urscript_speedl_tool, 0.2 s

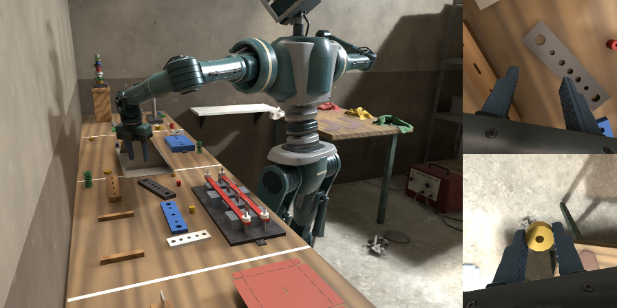R 477 168 1939, 0 100 0, -67 0 74, 28. L -317 378 1159, 6 99 16, 96 -1 -28, 46. Base. Camera 1344, 0 30 95, 100 -1 0

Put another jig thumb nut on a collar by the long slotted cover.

speedl(in_tool([0.000, 0.000, 0.000, 0.00, 0.00, 0.00]), a=5) # right
rq_move(254) # right
speedl(in_tool([0.038, -0.234, 0.041, 0.12, 0.14, -0.56]), a=5) # left
rq_move(148) # left
set_base([0.000, 0.000, 0.00])
